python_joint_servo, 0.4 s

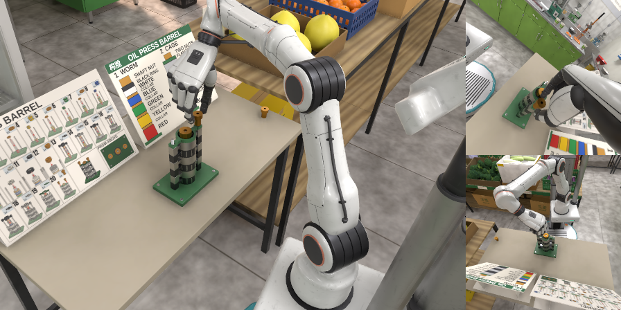R joints 37 23 73 -12 126 -162, 528 -222 237, 1 0 -100, 15 99 0, 19, tips 22 38 177, 22 95 178, 9 61 105, -14 57 94, -30 55 85. Torso joints 406. Base. Camera 73 635 959, 27 -69 -67, -91 -41 6
arm.servo_j([0.652, 0.404, 1.279, -0.209, 2.204, -2.829])
arm.gripper.move(0.019)
arm.move_thumb(0.022, 0.038, 0.177)
arm.move_index(0.022, 0.095, 0.178)
arm.move_middle(0.009, 0.061, 0.105)
arm.move_ring(-0.014, 0.057, 0.094)
arm.move_little(-0.030, 0.055, 0.085)
torso.move(0.406)
base.move(0.000, 0.000, 0.000)

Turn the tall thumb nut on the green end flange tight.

arm.servo_j([0.651, 0.402, 1.283, -0.204, 2.197, -2.815])
arm.gripper.move(0.011)
arm.move_thumb(0.022, 0.043, 0.177)
arm.move_index(0.022, 0.088, 0.178)
